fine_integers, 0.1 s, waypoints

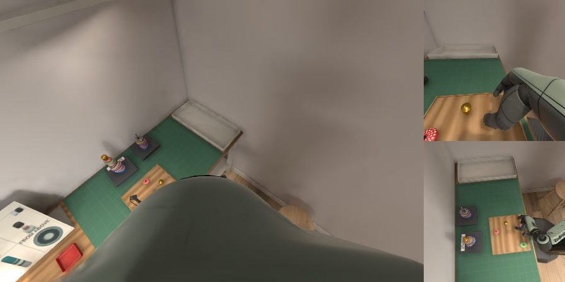R 360 228 77, 50 19 -84, 34 -94 0, 32, tips 20 21 149, 20 91 150, 8 53 90, -13 49 80. Base. Camera 99 -9 980, 53 -7 -84, -13 -99 0
36019,22838,7731,-28792,-5112,-8389,3152,1956,2144,14859,1999,9128,14967,823,5284,8985,-1330,4861,7953,0,0,0

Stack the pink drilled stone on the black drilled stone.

30582,20704,6973,-29363,-3575,-8416,3177,1956,2113,14862,1976,9077,14975,823,5286,8996,-1327,4856,7944,66,-2,12
